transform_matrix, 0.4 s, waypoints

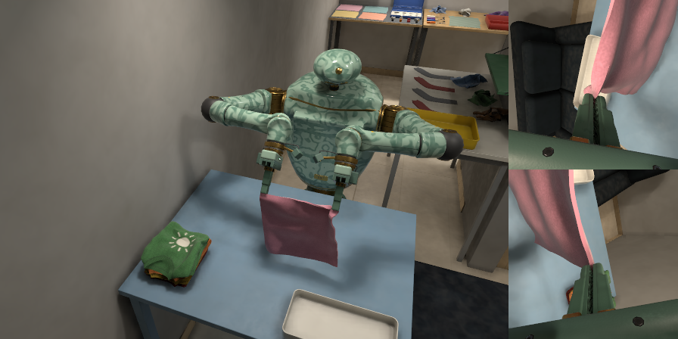R 570 -108 303, 66 0 -75, 75 0 66, 3. L 570 120 303, 66 0 -75, -75 -1 -66, 3. Base. Camera 1433 199 1072, -74 -29 -60, -36 93 -2
right matrix: -0.002 0.749 0.663 0.570 1.000 0.002 0.000 -0.108 -0.002 0.663 -0.749 0.303; gripper: 0.003
left matrix: 0.010 -0.747 0.665 0.570 -1.000 -0.010 0.004 0.120 0.003 -0.665 -0.747 0.303; gripper: 0.003
base: 0.000 0.000 0.000

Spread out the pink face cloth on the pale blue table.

right matrix: -0.001 0.747 0.664 0.570 1.000 0.003 -0.001 -0.108 -0.003 0.664 -0.747 0.303; gripper: 0.000
left matrix: 0.010 -0.746 0.666 0.570 -1.000 -0.010 0.004 0.120 0.004 -0.666 -0.746 0.303; gripper: 0.000
